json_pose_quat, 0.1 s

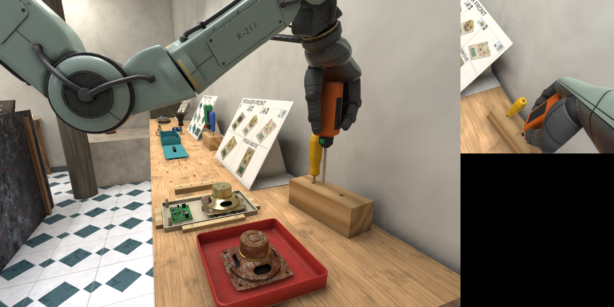R 723 200 231, 1 0 -100, 76 66 1, 36, tips 20 27 148, 28 82 150, 5 83 150, -16 76 146. Base. Camera 514 -307 310, 1 97 -26, 100 -2 -4
{"arm": {"position": [0.723, 0.200, 0.231], "rotation": [0.002, 0.415, 0.910, 0.003], "gripper": 0.036, "thumb": [0.020, 0.027, 0.148], "index": [0.028, 0.082, 0.150], "middle": [0.005, 0.083, 0.150], "ring": [-0.016, 0.076, 0.146]}, "base": [0.000, 0.000, 0.000]}

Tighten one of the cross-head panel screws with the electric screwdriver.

{"arm": {"position": [0.694, 0.208, 0.233], "rotation": [0.000, 0.485, 0.874, -0.002], "gripper": 0.021, "thumb": [0.023, 0.063, 0.137], "index": [0.026, 0.057, 0.142], "middle": [0.006, 0.067, 0.145]}}
